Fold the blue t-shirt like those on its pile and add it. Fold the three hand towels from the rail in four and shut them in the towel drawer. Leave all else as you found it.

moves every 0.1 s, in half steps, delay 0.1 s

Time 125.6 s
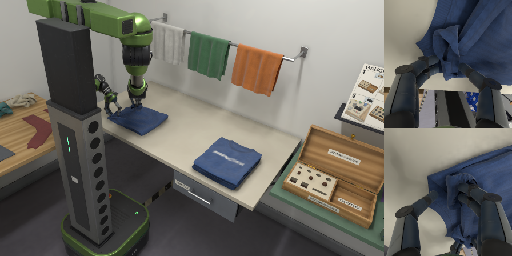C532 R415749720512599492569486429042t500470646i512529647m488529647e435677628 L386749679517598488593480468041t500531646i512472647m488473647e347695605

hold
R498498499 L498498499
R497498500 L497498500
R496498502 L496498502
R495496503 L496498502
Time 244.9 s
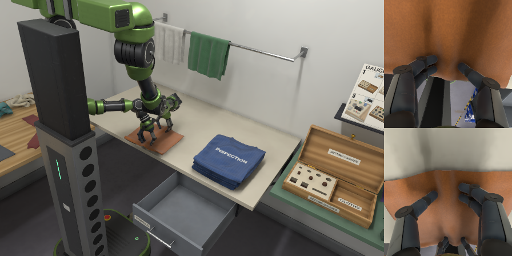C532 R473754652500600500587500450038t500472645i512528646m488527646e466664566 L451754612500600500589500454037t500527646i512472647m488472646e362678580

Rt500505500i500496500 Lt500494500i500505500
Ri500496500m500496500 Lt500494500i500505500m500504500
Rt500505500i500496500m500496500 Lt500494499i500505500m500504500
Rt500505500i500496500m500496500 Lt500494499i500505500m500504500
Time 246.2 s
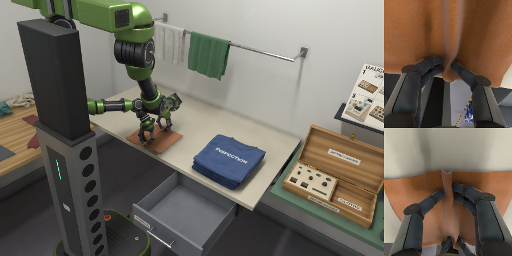C532 R473753652500600500587500450015t500486646i512517647m488517647e466664566 L451754612500600500589500454014t500514647i512483648m488482647e362678580

Rt500502499m500494499 Lm500507499
Ri500494500m500493499 Lm500504499
Ri500493499m500493499 Lt500492497i500506498m500506497
Ri500493499m500496499 Lt500486494i500511496m500510496
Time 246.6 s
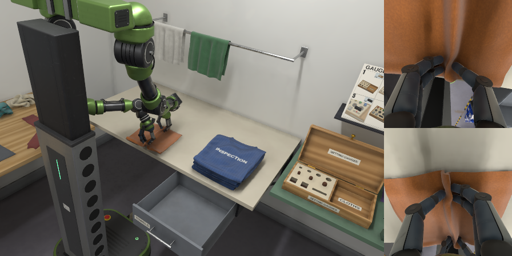C532 R473753652500600500587500450010t500486646i512513647m488513647e466664566 L451754612500600500589500454014t500515646i512483647m488485647e362678580

Ri500493499m500499499 Lt500481491i500515494m500514494
Rt500505498i500496498m500496498 Li500513495
Rt500512495i500492496m500491497 Lt500486494
Rt500517492i500487494m500486495
Rt500518491i500486494m500485494 Lt500486494
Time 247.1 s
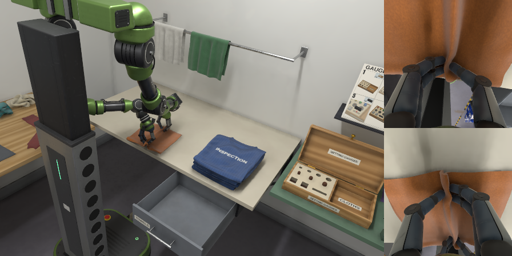C532 R473754652500600500587500450008t500486646i512510647m488512646e466664566 L451754612500600500589500454006t500511644i512487645m488487645e362678580

hold
Rt500517492
Rm500487495
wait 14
R500502497 L497502497
R500500497 L497500497
R500498497 L497498497
R500496497 L497496497
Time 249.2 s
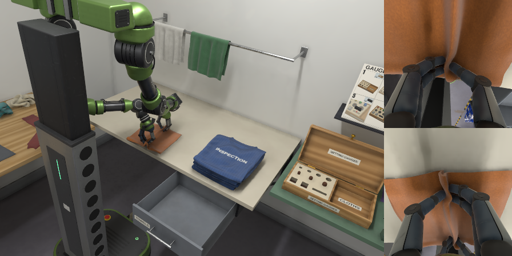C532 R473753651500600500587500450005t500488645i512509646m488510646e466664566 L451754612500600500589500454006t500510644i512487645m488488645e362678580

R498492499 L497492497
R498490499 L497490497
R498484499 L497486497
R500480497 L498482499
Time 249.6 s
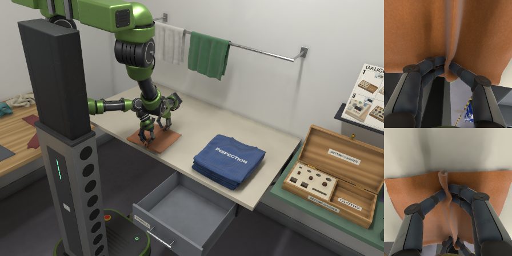C532 R473752652500600500587500450005t500488645i512509646m488510646e466665565 L451752612500600500589500454006t500510644i512487645m488488645e361678580

R500472497 L498472499
R500466497 L500466497
R498470499 L500472497
hold
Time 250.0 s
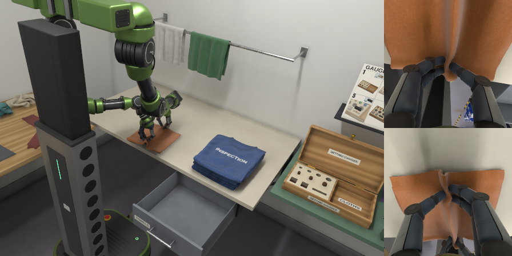C532 R473748651500600500587500450005t500488645i512509646m488510646e465666564 L451748612500600500589500454006t500510644i512487645m488488645e360678580

hold
L500496500
hold
hold
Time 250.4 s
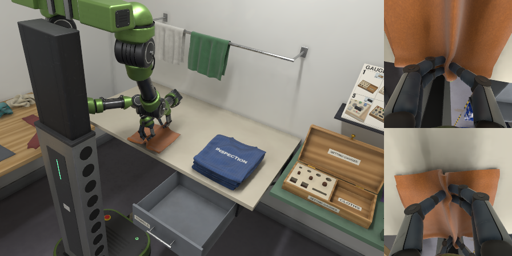C532 R473747651500600500587500450005t500488645i512509646m488510646e465666563 L451747612500600500589500454006t500510644i512487645m488488645e360678580

hold
R500488497 L498488499
R500476497 L498476499
R500460497 L498460499
R498446499 L500448497
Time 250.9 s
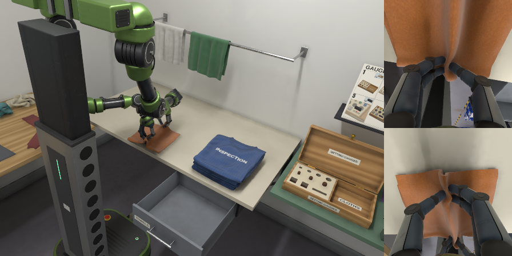C532 R473746651500600500587500450005t500488645i512509646m488510646e465667562 L451746612500600500589500454006t500510644i512487645m488488645e360678580

R498436499 L500438497
R498432499 L498434496
R498432499 L497432497
R498432499 L498432499
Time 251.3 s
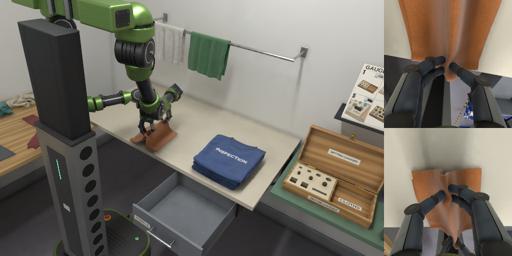C532 R473737651500600500587500450005t500488645i512509646m488510646e464668560 L451737612500600500589500454006t500510644i512487645m488488645e359678579

R498432499 L498432499
R501432498 L498432499
R501432498 L498432499
R500430497500502500500 L497432497
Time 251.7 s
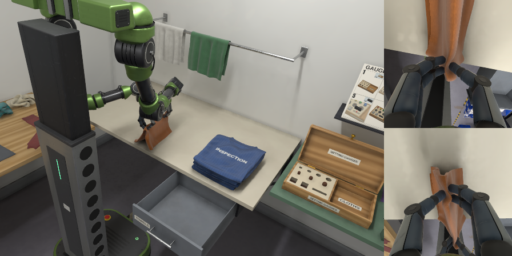C532 R472726651500600500587500450005t500488645i512509646m488510646e464668559 L451726612500600500589500454006t500510644i512487645m488488645e359678579

R500430494500506500500 L495432496
R499430492500510500500 L494432495
R499432492500514500500 L493432496
R501432490500514500500 L491432495
